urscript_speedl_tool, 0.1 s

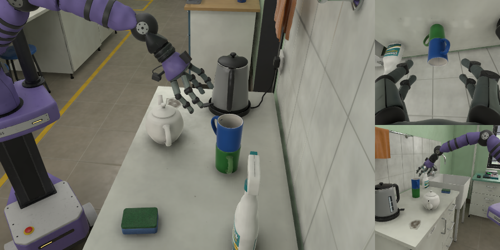R 32 467 796, 61 76 -20, 31 0 95, 96, tips 19 -56 147, 18 56 147, -18 56 147, -18 -56 147. Camera 724, -1 58 81, 100 1 0

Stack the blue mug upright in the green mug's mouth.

speedl(in_tool([0.022, 0.000, -0.063, 0.00, 0.00, 0.00]), a=5)
rq_move(60)
set_thumb([0.000, 0.000, 0.000])
set_index([0.000, 0.000, 0.000])
set_middle([0.000, 0.000, 0.000])
set_ring([0.000, 0.000, 0.000])
